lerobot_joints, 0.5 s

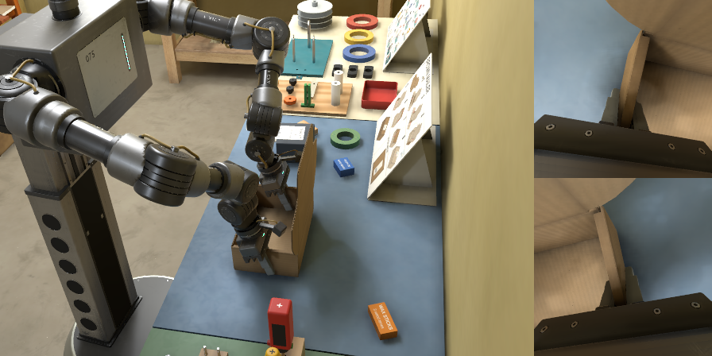R joints 82 13 -124 88 -47 -25 -23, 554 -125 20, 32 3 -95, 11 -99 0, 10. L joints 79 12 -120 93 -57 -32 -4, 526 122 22, 34 4 -94, 11 -99 0, 13. Torso joints 817. Base. Camera 939 -1105 1103, -29 74 -61, 95 32 -6
{"right_j1.pos": 81.6, "right_j2.pos": 13.3, "right_j3.pos": -123.8, "right_j4.pos": 88.4, "right_j5.pos": -46.9, "right_j6.pos": -24.7, "right_j7.pos": -23.2, "right_grip.pos": 9, "left_j1.pos": 79.2, "left_j2.pos": 12.2, "left_j3.pos": -119.7, "left_j4.pos": 92.7, "left_j5.pos": -57.0, "left_j6.pos": -31.5, "left_j7.pos": -4.2, "left_grip.pos": 12, "t1.pos": 816.5, "forward.pos": 0.0, "left.pos": 0.0, "turn_left.pos": 0.0}

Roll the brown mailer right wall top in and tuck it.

{"right_j1.pos": 79.5, "right_j2.pos": 13.0, "right_j3.pos": -124.9, "right_j4.pos": 87.2, "right_j5.pos": -43.3, "right_j6.pos": -28.4, "right_j7.pos": -24.9, "right_grip.pos": 22, "left_j1.pos": 78.2, "left_j2.pos": 11.8, "left_j3.pos": -120.7, "left_j4.pos": 92.0, "left_j5.pos": -55.7, "left_j6.pos": -34.4, "left_j7.pos": -4.4, "left_grip.pos": 21, "t1.pos": 814.4, "forward.pos": -0.1, "left.pos": 0.0, "turn_left.pos": 0.0}
